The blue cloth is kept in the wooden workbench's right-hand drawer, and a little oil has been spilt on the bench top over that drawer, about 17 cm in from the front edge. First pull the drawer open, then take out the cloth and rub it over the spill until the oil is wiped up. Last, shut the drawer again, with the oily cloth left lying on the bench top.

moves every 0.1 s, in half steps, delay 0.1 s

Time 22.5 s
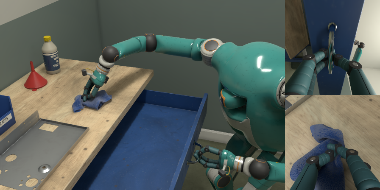C529 R431678558449584483458493591000t500508640i512495644m488523644e504639630 L550708496410504544497400502000t500500643i512497645m488497645e676706462

R493508420
R515510452
R527508503
R529508557
R525510595
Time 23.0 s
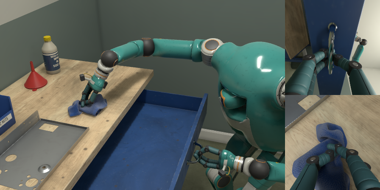C529 R433678551449584483458493591000t500508640i512495644m488523644e502640625 L550708496411504544497400502000t500500643i512497645m488497645e676706462

R517510609
R510510612
R506510613
R503510609
R503510605
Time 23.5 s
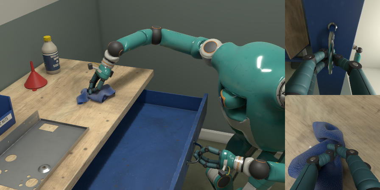C529 R436678580449584483458493591000t500508640i512495643m488523644e515632647 L550708496410504544497400502000t500500643i512497645m488497645e676706462

R502510593
R503510576
R501510551
R500510524 Lt500478486
R499510508
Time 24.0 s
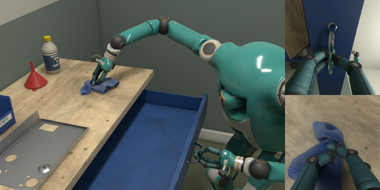C529 R436678597449584483458493590000t500508640i512495643m488523644e524625654 L550708496410504544497400502000t500500643i512497645m488497645e676706462

hold
hold
L500500500500500500500
hold
hold
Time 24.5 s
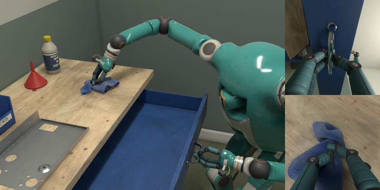C529 R436678597449584483458493590000t500508640i512495644m488523644e524625654 L549708496410504544497400502000t500499643i512497645m488497645e676706462

Li500517491
L500500500
Lt500479486
hold
Li500516491m500516491
